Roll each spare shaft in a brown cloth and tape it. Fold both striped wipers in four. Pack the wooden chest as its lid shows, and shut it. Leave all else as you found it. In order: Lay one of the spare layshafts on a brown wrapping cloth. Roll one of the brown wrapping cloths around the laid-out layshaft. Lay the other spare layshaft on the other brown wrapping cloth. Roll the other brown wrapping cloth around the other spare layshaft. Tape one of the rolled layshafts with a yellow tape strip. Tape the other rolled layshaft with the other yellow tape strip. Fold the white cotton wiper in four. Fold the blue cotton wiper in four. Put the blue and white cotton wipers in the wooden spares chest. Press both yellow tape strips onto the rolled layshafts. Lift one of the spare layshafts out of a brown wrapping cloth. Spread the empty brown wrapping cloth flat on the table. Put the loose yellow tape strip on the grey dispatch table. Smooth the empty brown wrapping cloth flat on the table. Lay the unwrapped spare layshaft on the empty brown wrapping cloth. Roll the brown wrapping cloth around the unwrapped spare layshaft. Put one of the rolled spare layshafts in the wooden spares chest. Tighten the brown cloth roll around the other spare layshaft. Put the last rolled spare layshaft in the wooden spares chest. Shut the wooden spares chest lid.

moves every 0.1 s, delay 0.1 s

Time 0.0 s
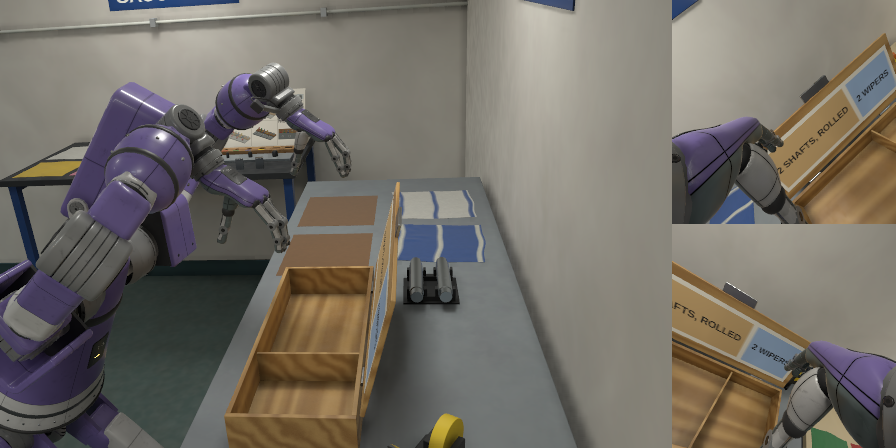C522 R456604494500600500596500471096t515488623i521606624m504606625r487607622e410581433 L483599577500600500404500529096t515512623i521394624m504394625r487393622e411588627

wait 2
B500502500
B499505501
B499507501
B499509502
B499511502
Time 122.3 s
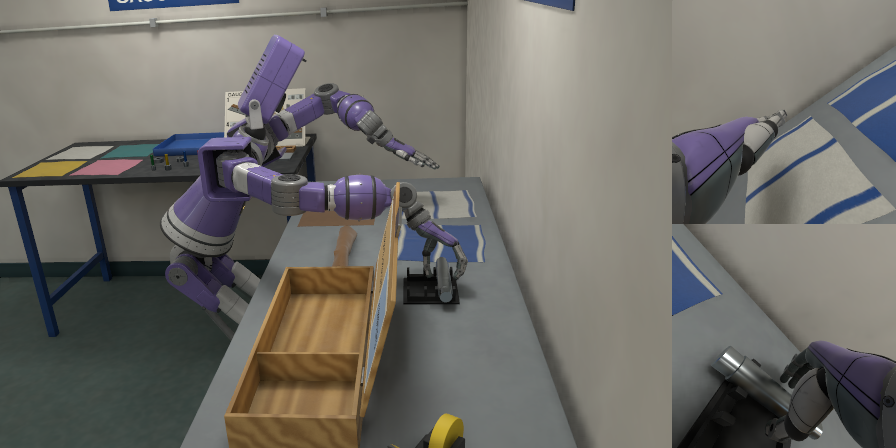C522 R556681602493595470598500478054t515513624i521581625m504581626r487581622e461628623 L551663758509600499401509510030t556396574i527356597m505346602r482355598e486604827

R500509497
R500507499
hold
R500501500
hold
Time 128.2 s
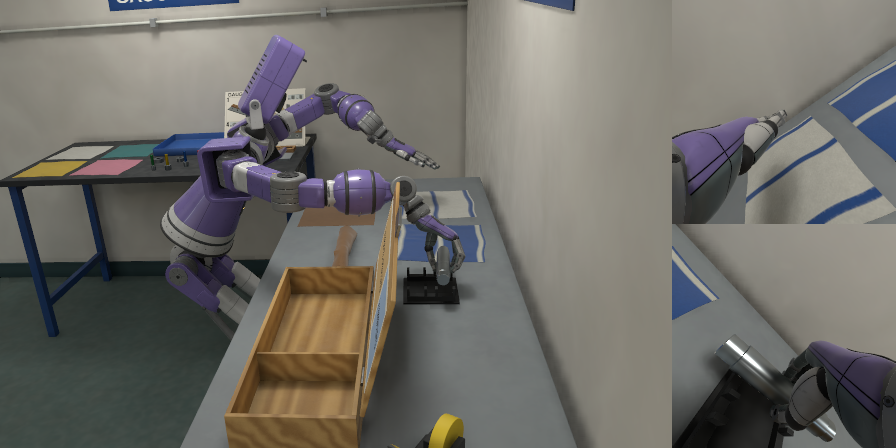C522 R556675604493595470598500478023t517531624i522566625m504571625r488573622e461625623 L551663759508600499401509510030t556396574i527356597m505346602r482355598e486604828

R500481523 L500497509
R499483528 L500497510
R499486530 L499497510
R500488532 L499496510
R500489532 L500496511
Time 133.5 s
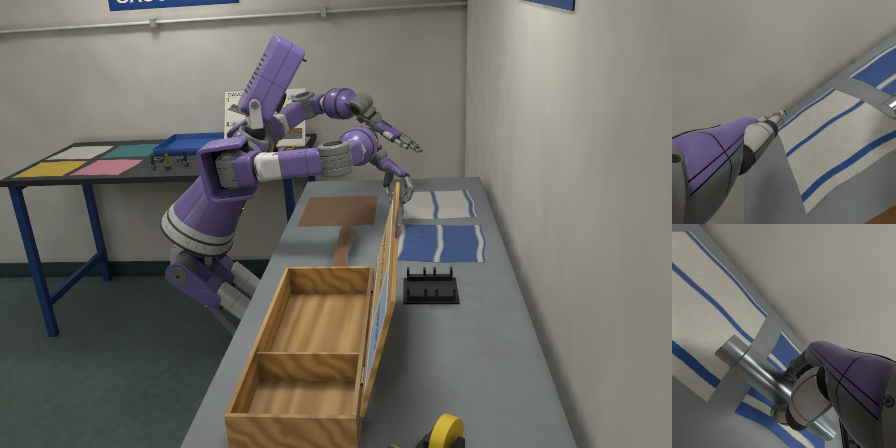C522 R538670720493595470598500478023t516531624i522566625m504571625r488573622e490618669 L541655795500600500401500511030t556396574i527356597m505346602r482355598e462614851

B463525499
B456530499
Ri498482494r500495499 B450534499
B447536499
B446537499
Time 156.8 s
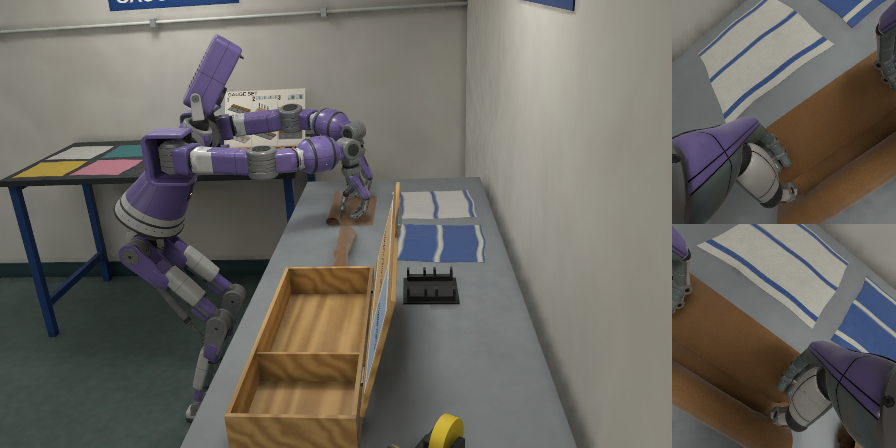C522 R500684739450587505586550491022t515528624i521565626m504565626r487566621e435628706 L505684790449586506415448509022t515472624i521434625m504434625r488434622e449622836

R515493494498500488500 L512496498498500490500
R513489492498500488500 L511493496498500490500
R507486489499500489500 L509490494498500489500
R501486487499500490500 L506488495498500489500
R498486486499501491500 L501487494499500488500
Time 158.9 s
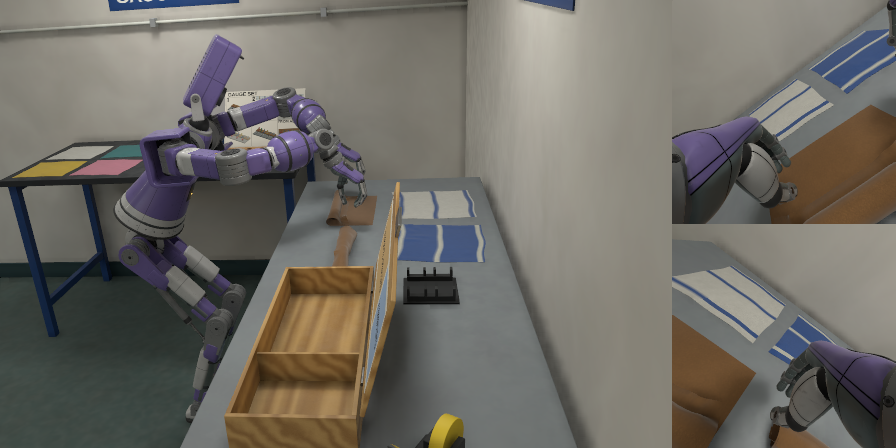C522 R501668716489599501599511490022t515528624i521565626m504565626r487566621e417623678 L503670779500600500401500511022t515472624i521434625m504434625r488434622e445609849

Lt527487497i502477501m499487504r499495501
Lt546468485i504450492m499455503r498473502
Lt546451469i505439480m500436493r496444493
Lt522443458i504447472m501432476r496433478
Lt498453461i502471480m501458477r497450475
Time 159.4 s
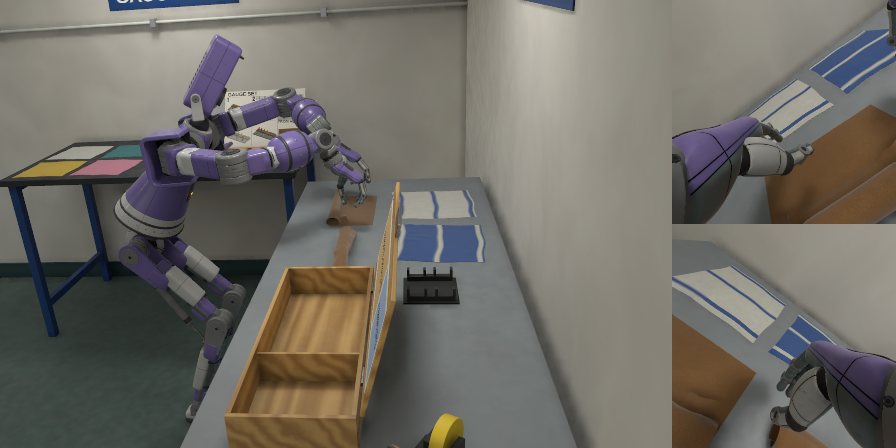C522 R501668716489599501599511490022t515528624i521565626m504565626r487566621e417623678 L503670779500600500401500511040t569425597i526370609m504370621r484381617e445609849

Lt487470476i501488490
Lt489488491i500495495m500491491r499493492
Lt494496498i500498497r500497497
L498501499t497499501
L495502497499500499500t499500501r500499499e499496500
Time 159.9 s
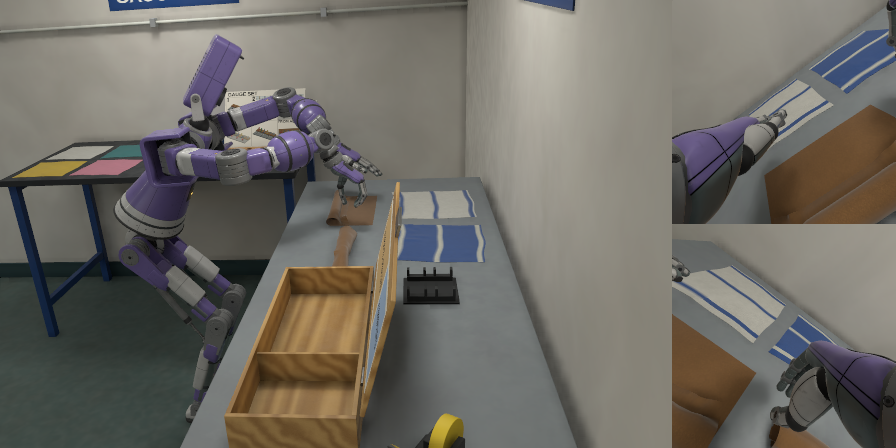C522 R501668716489599501599511490022t515528624i521565626m504565626r487566621e417623679 L503670779500600500401500511029t556396574i526357598m504347602r482355598e445609849

L491503495499500497500e499496500
L487504493498500496500
L483507491498500495500r500501500
L480508489497499494500r500501500
L479510488497499493500r500501500
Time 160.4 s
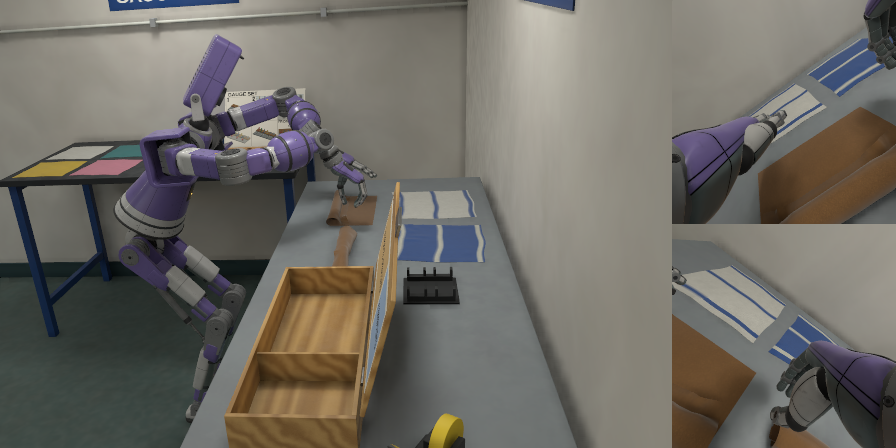C522 R501668716489599501599511490022t515528624i521565626m504565626r487566621e417623679 L497672775507600497401507511029t555396575i527357597m504347602r483359602e445608849

L479512489497500493500r499495494
L479513490497500493500r499494493
L479513491497500493500
L479514491497499493500e504509492
L479515492497499493500r500501500e504510490
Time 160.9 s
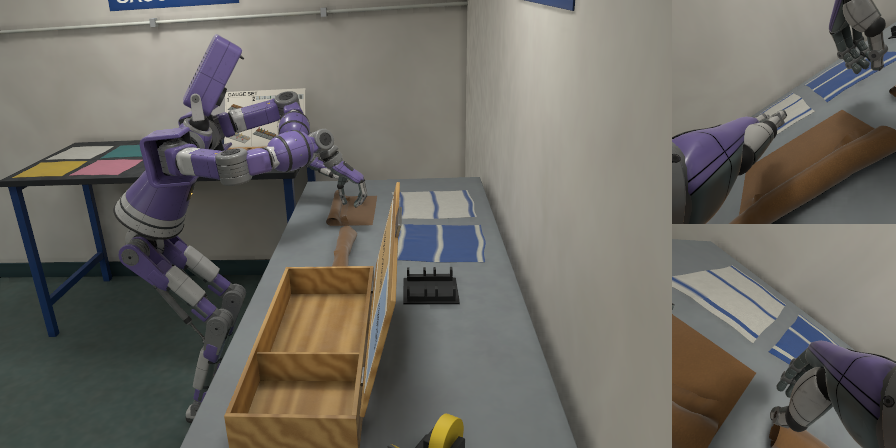C522 R501668716489599501599511490022t515528624i521565626m504565626r487566621e417622679 L486679769521597492403522509029t555396575i527357597m504347602r483358601e447613847

Re500500500 L479516492496500492500e504512489
L480517493497500492500r500497496
L481516494497500492500
L480518495496499492500
L481519496496499492500
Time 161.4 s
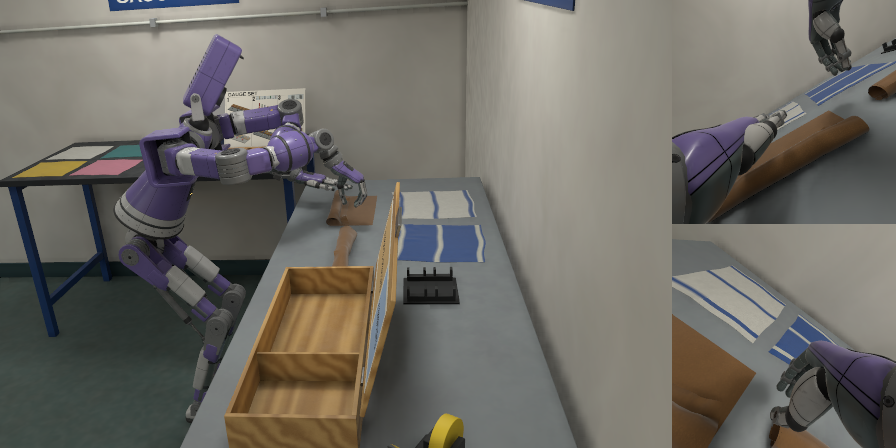C522 R501668716489599501599511490022t515528624i521565626m504565626r487566621e417622679 L477686765534593487407535507029t555396575i527357597m504347602r483359602e448620842

L481520496496499492500e502522482
L483520497496499492500
L486518498496499493500
L489516499497498495500
L492512500498499496500
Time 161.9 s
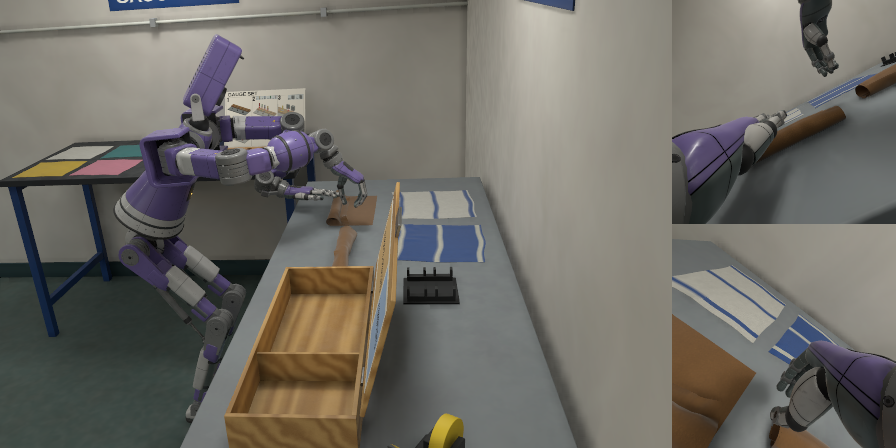C522 R501668716489599501599511490022t515528624i521565626m504565626r487566621e417622679 L469695763547586482412548502029t555396575i527357597m504347602r483358602e450631835

L495507500
L498503500499500499500
hold
L500500500r500501500
Lr499497495
L500501500r499496494
L500504500r499495492
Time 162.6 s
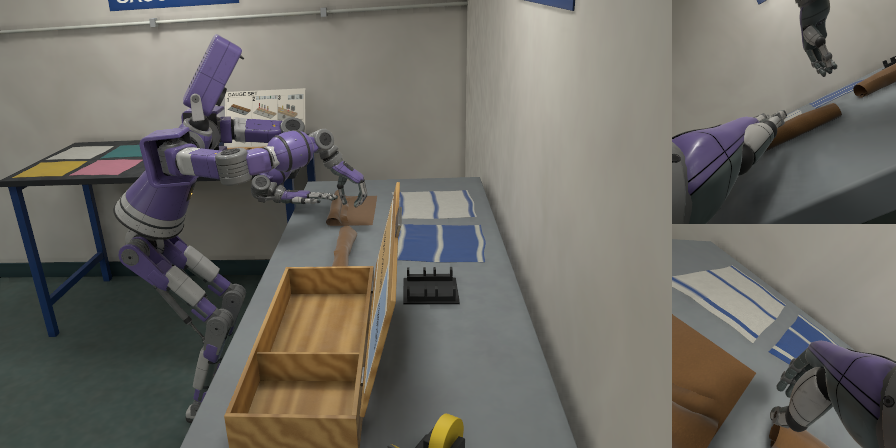C522 R501668716489599501599511490022t515528624i521565626m504565626r487566621e417622678 L467698762550584481414551501029t555396575i527357597m504347602r483359602e449636832

L501506500r500500499e500501497
L500507500r500501500
L500506500r499500500
Lr499501499
Lr499502501
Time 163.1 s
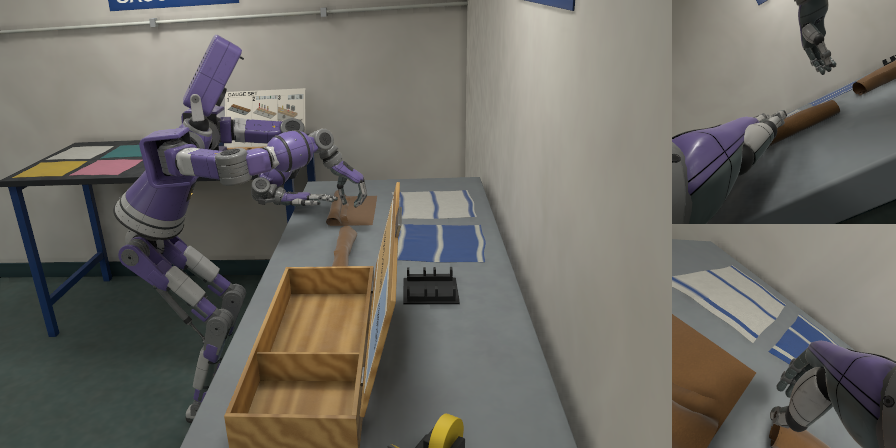C522 R501668716489599501599511490022t515528624i521565626m504565626r487566621e417623678 L467700762551584481415552501029t555396575i527357597m504347602r483354597e449637831

Lr498500498
Lr498499497
L501502500500500502500r498498495
L503501500r498498495
L505500500r498497494
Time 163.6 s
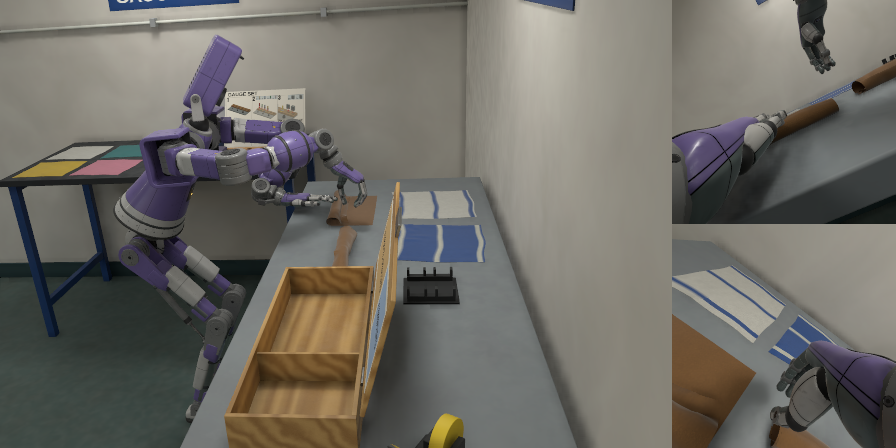C522 R501668716489599501599511490022t515528624i521565626m504565626r487566621e417623678 L467700762551584481414552501030t555396575i527357597m504346601r483353595e449637831

L508500499r498497493
L510500499m500502502r498497493
L512500498r499498496
L512500498r501501501
L513500498r501501502e500495500
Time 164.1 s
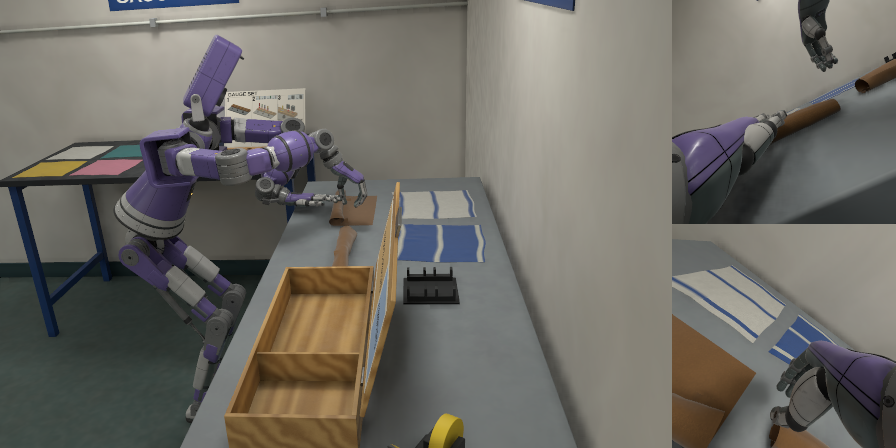C522 R501668716489599501599511490022t515528624i521565626m504565626r487566621e417623678 L472700762550585481414551501029t555396575i527357597m504347602r481351592e449636833

L513501498r501502502
L513502497m500499499r501502502
L513503498
L512503498r500503503
L512505498r500504504
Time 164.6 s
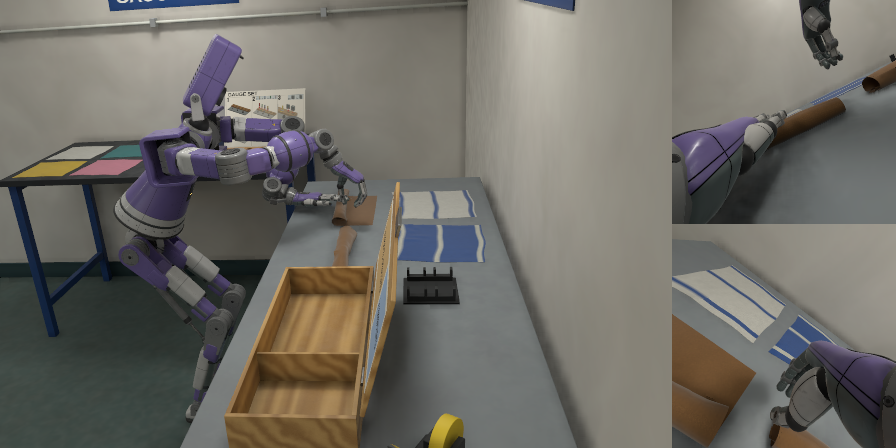C522 R501668716489599501599511490022t515528624i521565626m504565626r487566621e417622679 L478700761551584482414551501029t555396575i527357597m504347602r483352594e449635833

L512505497e500500499
L512506497r499504504e500499498
L512506497r499504503e500499499
L512507498r499504503
L512507498r499503502
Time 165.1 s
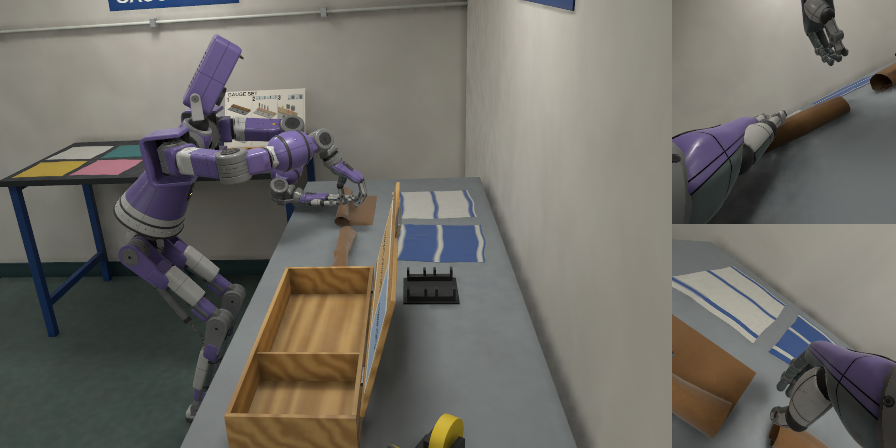C522 R501667716489599501599511490022t515528624i521565626m504565626r487566621e417622679 L485700760551584482415552500029t555396575i527357597m504347602r483353595e450634832

L512507498r499502501
L511507498r499502500
L509507498r498501500
L507506499r498501499
L505503500r499501500
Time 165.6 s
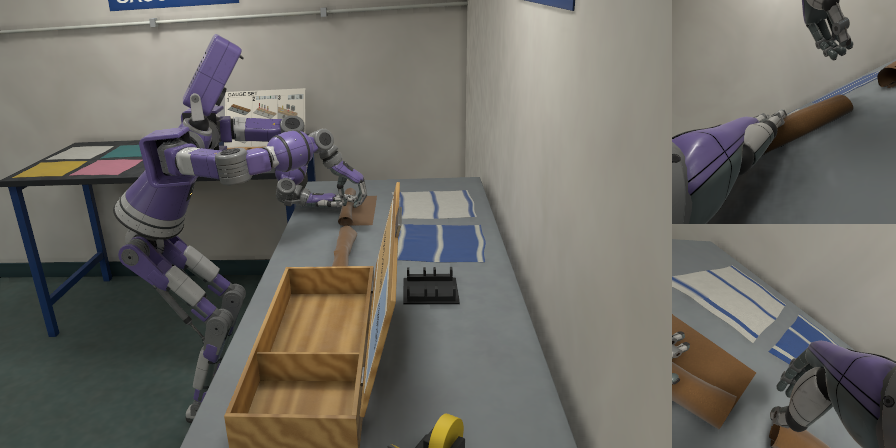C522 R501668716489599501599511490022t515528624i521565626m504565626r487566621e417622678 L491701760551584482414552501029t556396573i527357597m504347602r482354595e450634832

Lr500502501
Lr501502504
Lr501502504
Lt498501503
Lr501501502
